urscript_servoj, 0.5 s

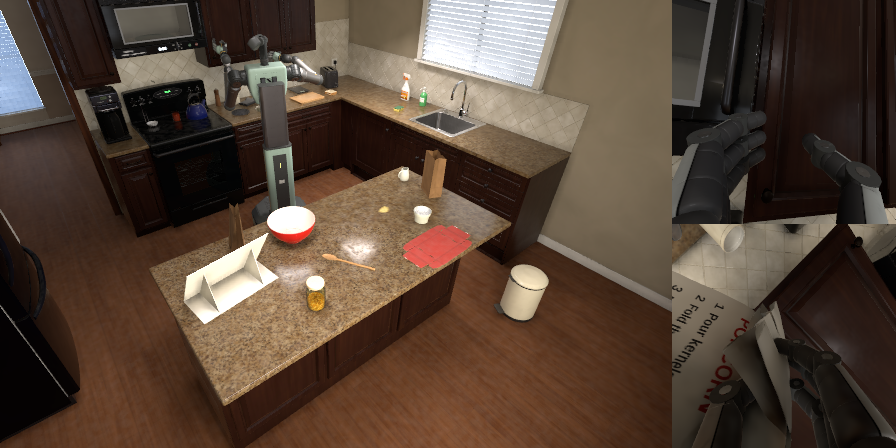R joints 50 52 -32 108 -27 -13 25, 721 -174 1441, 82 57 -1, -43 64 64, 1, tips 0 -7 143, 23 -4 145, 0 11 151, -23 -6 144. L joints 34 9 -5 129 13 -47 89, 637 265 1607, 89 8 44, 8 -100 1, 39, tips 0 29 145, 23 -28 146, 0 -28 146, -23 -28 147. Torso joints 925. Base. Camera -3101 620 2303, 75 -29 -59, -36 -93 0
servoj([0.8640, 0.9060, -0.5515, 1.8913, -0.4767, -0.2316, 0.4286]) # right
rq_move(254) # right
set_thumb([0.000, -0.007, 0.143]) # right
set_index([0.023, -0.004, 0.145]) # right
set_middle([0.000, 0.011, 0.151]) # right
set_ring([-0.023, -0.006, 0.144]) # right
servoj([0.6000, 0.1642, -0.0935, 2.2511, 0.2217, -0.8159, 1.5589]) # left
rq_move(175) # left
set_thumb([0.000, 0.029, 0.145]) # left
set_index([0.023, -0.028, 0.146]) # left
set_middle([0.000, -0.028, 0.146]) # left
set_ring([-0.023, -0.028, 0.147]) # left
set_torso([0.925])
set_base([0.000, 0.000, 0.0000])

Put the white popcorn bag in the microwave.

servoj([0.8659, 0.9040, -0.5530, 1.8881, -0.4776, -0.2306, 0.4266]) # right
rq_move(255) # right
set_thumb([0.000, 0.001, 0.139]) # right
set_index([0.023, -0.006, 0.144]) # right
set_middle([0.000, -0.007, 0.143]) # right
set_ring([-0.023, -0.007, 0.143]) # right
servoj([0.5996, 0.1648, -0.0929, 2.2494, 0.2206, -0.8147, 1.5600]) # left
rq_move(174) # left
set_index([0.023, -0.029, 0.146]) # left
set_base([-0.009, -0.113, 0.3038])
